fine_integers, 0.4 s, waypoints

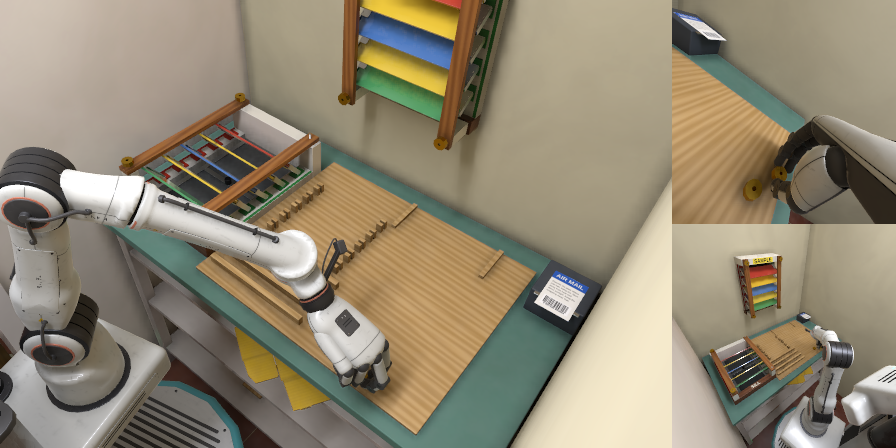R 271 -532 43, -1 -5 -100, -25 -97 5, 20, tips 22 48 175, 34 89 177, 8 90 177, -14 59 82, -30 58 74. Base. Camera -261 -710 1034, 64 28 -72, 42 -91 2
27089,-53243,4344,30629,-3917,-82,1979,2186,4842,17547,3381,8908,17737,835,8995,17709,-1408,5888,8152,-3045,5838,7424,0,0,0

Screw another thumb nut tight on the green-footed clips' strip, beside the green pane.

31034,-47667,7345,30708,-3108,-55,479,2286,6237,17148,3263,8140,17554,846,8128,17432,-1453,6085,7960,-3042,5919,7229,-5,-5,0
